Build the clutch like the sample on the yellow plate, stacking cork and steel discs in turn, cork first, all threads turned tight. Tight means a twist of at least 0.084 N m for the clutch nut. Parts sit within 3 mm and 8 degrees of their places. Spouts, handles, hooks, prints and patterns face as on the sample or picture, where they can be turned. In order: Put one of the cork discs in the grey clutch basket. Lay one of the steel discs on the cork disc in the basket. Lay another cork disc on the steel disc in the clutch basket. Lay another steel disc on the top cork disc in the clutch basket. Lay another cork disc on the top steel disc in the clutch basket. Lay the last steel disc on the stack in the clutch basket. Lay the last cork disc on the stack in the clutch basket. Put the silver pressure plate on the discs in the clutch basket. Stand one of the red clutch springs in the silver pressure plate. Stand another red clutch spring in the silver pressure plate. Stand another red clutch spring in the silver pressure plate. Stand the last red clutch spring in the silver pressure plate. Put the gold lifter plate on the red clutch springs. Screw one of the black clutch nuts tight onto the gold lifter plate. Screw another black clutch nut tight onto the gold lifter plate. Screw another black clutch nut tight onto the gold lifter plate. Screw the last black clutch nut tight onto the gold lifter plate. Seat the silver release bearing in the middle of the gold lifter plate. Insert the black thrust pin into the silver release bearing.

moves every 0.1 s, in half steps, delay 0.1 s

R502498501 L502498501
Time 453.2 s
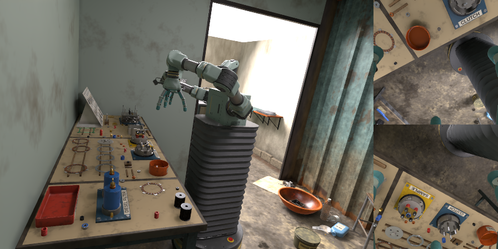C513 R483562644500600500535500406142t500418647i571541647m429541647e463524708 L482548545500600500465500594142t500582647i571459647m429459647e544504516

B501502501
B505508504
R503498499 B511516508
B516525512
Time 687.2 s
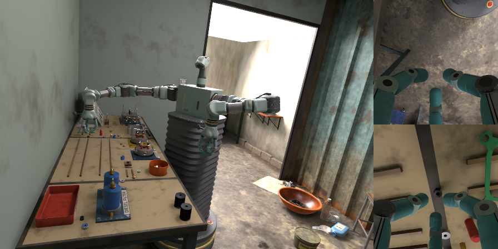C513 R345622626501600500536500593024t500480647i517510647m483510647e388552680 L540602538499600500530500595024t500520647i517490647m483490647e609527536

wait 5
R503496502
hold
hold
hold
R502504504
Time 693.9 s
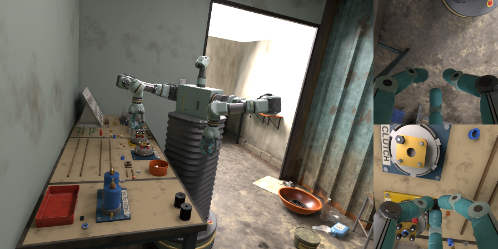C513 R433594585500600500400500499008t500488646i511506646m490505646e395533645 L540602538499600500530500596024t500520647i517490647m483490647e609527536

R554548478498466499500
R536550486498476499500
R520548493
R508540498
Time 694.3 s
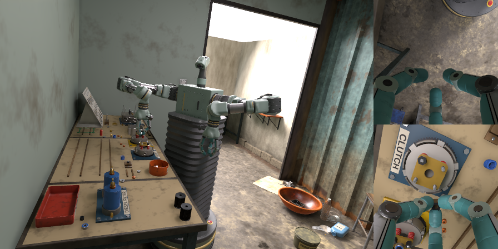C513 R443602581500600500403500477008t500488646i511506646m490505646e399538636 L541602538499600500530500596024t500520647i517490647m483490647e609527536

R503526502
hold
hold
hold
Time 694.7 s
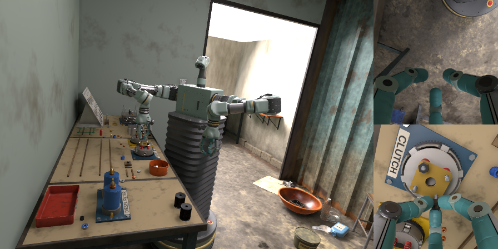C513 R443606580500600500403500476008t500488646i511506646m490505646e399540635 L540602538499600500530500596024t500520647i517490647m483490647e609527536

R500498504500500500500
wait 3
R498498503
R495498504
hold
hold
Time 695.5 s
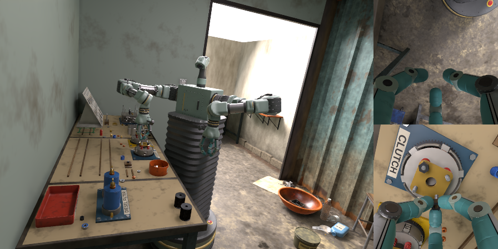C513 R443607581500600500403500476008t500488646i511506646m490505646e399540636 L540602538499600500530500596024t500520647i517490647m483490647e609527536

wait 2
R501500503
R500502500502500501500
R500508500
R500510500
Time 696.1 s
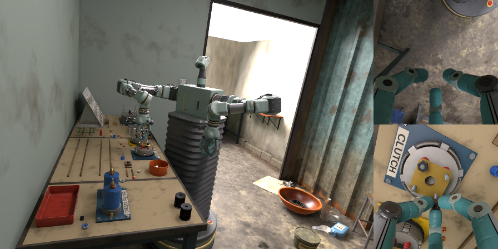C513 R443607581500600500403500476008t500488646i511506646m490505646e399540635 L540602538499600500530500596024t500520647i517490647m483490647e609527536

R499512502
R501512503t500510495i488494493m510493494
R500512504
R500512504
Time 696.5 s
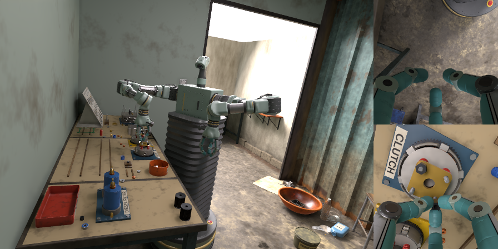C513 R443609580500600501403500476008t500488646i511506646m490505646e399541635 L540602538499600500530500596024t500520647i517490647m483490647e609527536

R500512504
R499512502
R499510502
R501498503
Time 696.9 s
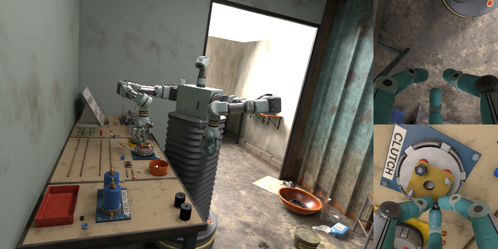C513 R443611580500600501403500476008t500488646i511506645m490505646e399543635 L540602538499600500530500596024t500520647i517490647m483490647e609527536

hold
hold
hold
hold
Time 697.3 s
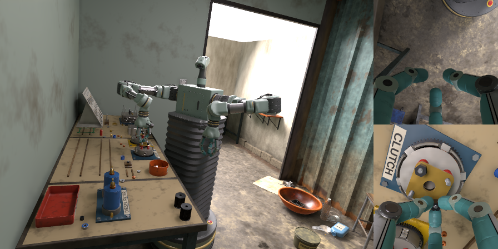C513 R443611580500600501403500476008t500488646i511506645m490505646e399543635 L540602538499600500530500596024t500520647i517490647m483490647e609527536

Ri490493494m511494494
R498498503i489493494m512494493
R498498503500530500500t500512494i487492493m514493492
R499498502500572500500i487492492m514492492
R499498502499612502500
R499498502499634502500i486492492
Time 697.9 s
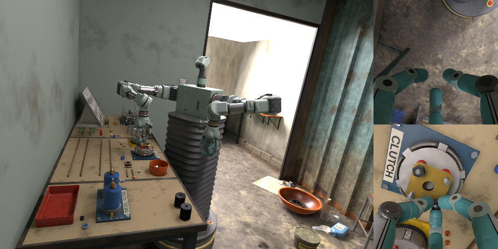C513 R443611580500600501400500495008t500488645i511506646m490506646e399544635 L541602538499600500530500596024t500520647i517490647m483490647e609527536

R499498502497642501500
R499498502498644499500
R499498502498644499500e500544504
R499500502500644500500
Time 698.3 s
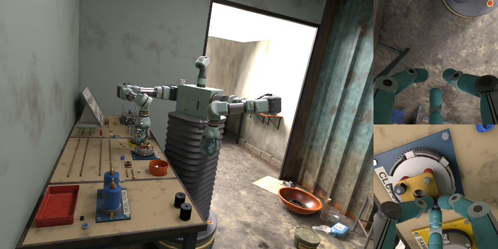C513 R443611580500600500423500564008t500488646i511506646m490506646e399550635 L541602538499600500530500596024t500520647i517490647m483490647e609527536

R498498503500644500500
R498498503500644500500
R498498503499644502500e507550500
R498500503499644502500
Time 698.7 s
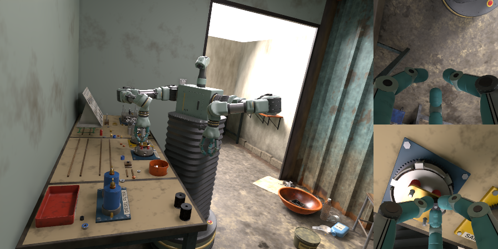C513 R443611580500600500490500599008t500488646i511506646m490506646e400556636 L541602538499600500530500596024t500520647i517490647m483490647e609527536

R499500502500644500500
R498500503500646500500
R498500503500646500500e509530496
R498500503500646500500e505510496
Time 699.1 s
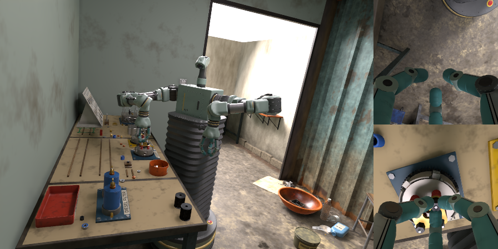C513 R443611580500600500562500578008t500489645i511506646m490506646e401564636 L541602538499600500530500596024t500520647i517490647m483490647e609527536

R500500504500644500500e502500497
R500498504500644500500e501500498
R500498504500644500500e501502498
R500500504500644500500e501502498
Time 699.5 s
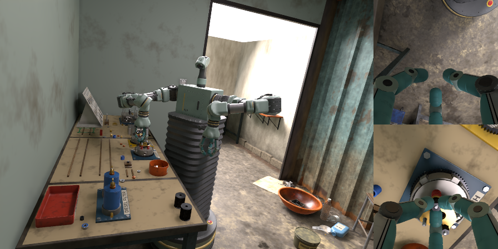C513 R443611580500600500599500512008t500489645i511506646m490506646e401564636 L540602538499600500530500596024t500520647i517490647m483490647e609527536

R501500503500644500500e502502497
R501500503500644500500
R501500503500630500500t500511494m514490491
R501500503500608500500t500510495i488493493m512491492
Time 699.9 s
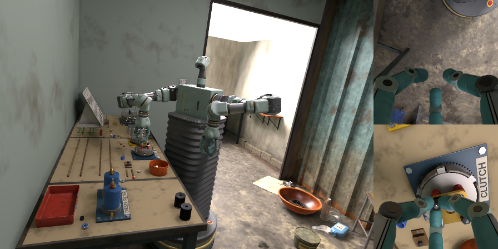C513 R443611580500600500580500440008t500489645i511506646m490506646e401565635 L540602538499600500530500596024t500520647i517490647m483490647e609527536

R501498503500574500500t500505498i494497497m506496497
R501496503t500499500i501500500m500501500
R500492504500514500500t500498500i501501500m499501500
R501484503500494500500t500498500i502501500m498501500
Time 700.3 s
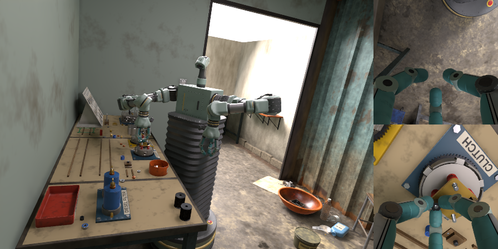C513 R443611580500600500550500413010t500487646i512506646m489507646e402567635 L540602538499600500530500596024t500520647i517490647m483490647e609527536

R501482503500466500500
R499486502500434500500
R498492503500402500500t500499500m498501500
R498496503500378500500t500498500i501501500
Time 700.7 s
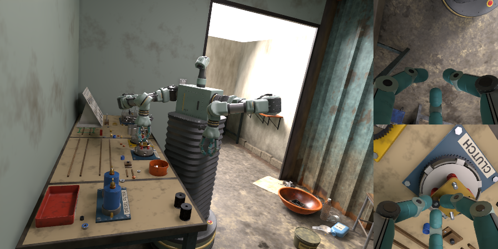C513 R443609580500600501566501425013t500486646i513507646m488507646e401564635 L540602538499600500530500596024t500520647i517490647m483490647e609527536

R501496503500364500500
R501498503500356500500
R501498503500354500500
R500498504501354498500m499500500
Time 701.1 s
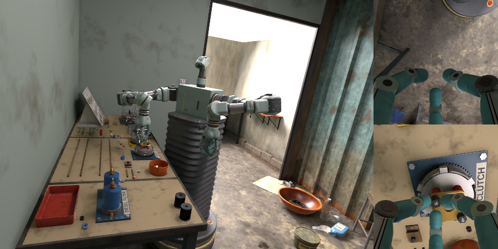C513 R443609580499600500599501486016t500484646i514508646m486508646e400557635 L540602538499600500530500596024t500520647i517490647m483490647e609527536

R500498504501354498500
R498496503501354498500
R499498502500354500500
R499498502500354500500
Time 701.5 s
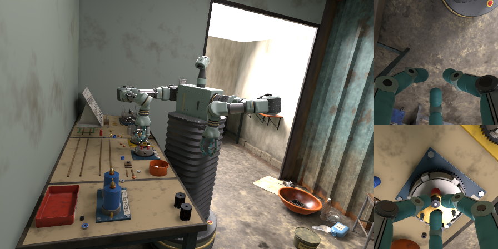C513 R443609580500600501585500552017t500484646i514508646m485508646e399551635 L540602538499600500530500596024t500520647i517490647m483490647e609527536

R501498503500354500500
R501496503501354498500
R500496504501354498500
R500498504501354498500
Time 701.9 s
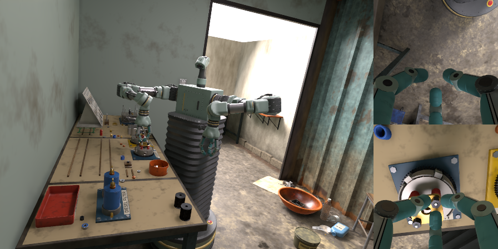C513 R443609580499600501514499599017t500484646i514508646m485508646e399543635 L540602538499600500530500596024t500520647i517490647m483490647e609527536

R498498503498354499500
R499498502498354499500
R501498503500354500500
R501496503500354500500
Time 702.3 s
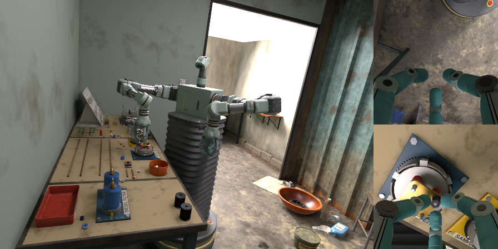C513 R443609580500600500440500580017t500484646i514508646m485508646e400538635 L540602538499600500530500596024t500520647i517490647m483490647e609527536

R501498503500354500500
R500496504500354500500
R500498504500354500500
R498498503500354500500
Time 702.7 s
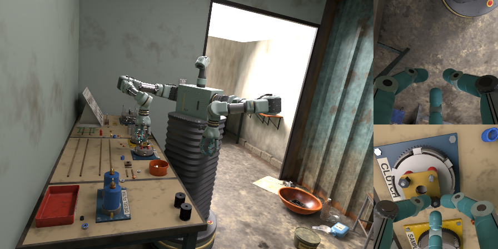C513 R443609580499600500401499515017t500484646i514508646m485508646e401533634 L540602538499600500530500596024t500520647i517490647m483490647e609527536

R499498502501354498500
R499498502501354498500
R501498503500374500500
R501502503500400500500
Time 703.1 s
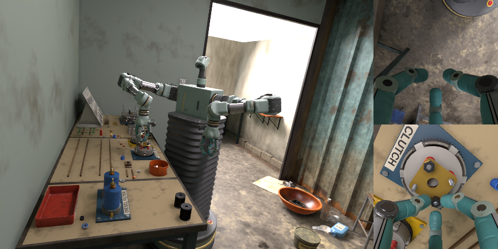C513 R443609580500600500419500441017t500484646i514508646m485508646e402529633 L540602538499600500530500596024t500520647i517490647m483490647e609527536

R501502503500434500500
R498504503500460500500i499500500m501500500
R498502503500480500500t500504500i497498500m504498500
hold
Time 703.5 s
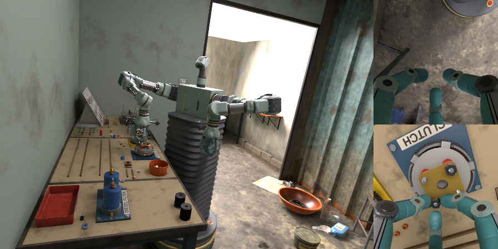C513 R443610580500600500446500416017t500484646i514508646m486508646e402528633 L540602538499600500530500596024t500520647i517490647m483490647e609527536

Ri496498500m504498500
R501498503t500499500i496498500m504498500
Ri501500500m504498500
Rt500501500i498499499m502499499
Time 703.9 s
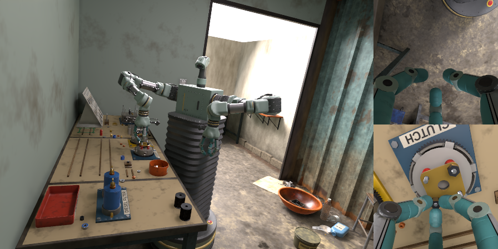C513 R443610580500600500448500414010t500486646i512506647m490506647e402528633 L540602538499600500530500596024t500520647i517490647m483490647e609527536

Rt500507497i492495495m508496495
Rt500509496i488494494m511494493
Ri490494495m510494494
Rt500503499i494497497m505497497
R500502504500504500500m504498498
R500502504500514500500t500501500i495497497m505497497
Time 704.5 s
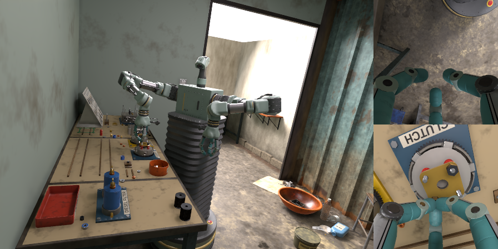C513 R443609580500600500448500414000t500492644i507504645m493504645e402527633 L540602538499600500530500596024t500520647i517490647m483490647e609527536

R500502504500534500500t500502499m506497496
R501502505500572500500t500503499i493496496m507496496
R500502504500608500500t500504498i492495495m508495495
R500502504500634500500i491495494m509495494
